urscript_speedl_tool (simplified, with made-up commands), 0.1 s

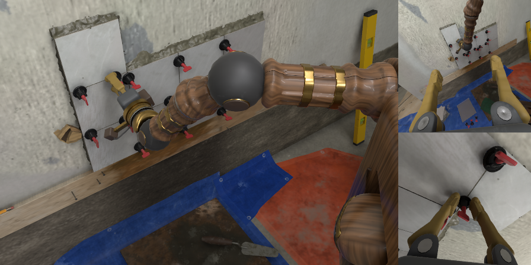R -211 652 807, -54 0 84, -24 -96 -15, 22. L -24 579 255, -20 7 98, 98 7 19, 100. Camera 1373, 0 72 70, 100 0 0

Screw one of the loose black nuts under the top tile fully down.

right: speedl(in_tool([0.002, 0.013, 0.000, -0.01, 0.00, 0.97]), a=5)
right: rq_move(229)
left: speedl(in_tool([0.000, 0.000, 0.000, 0.00, 0.00, 0.00]), a=5)
left: rq_move(0)
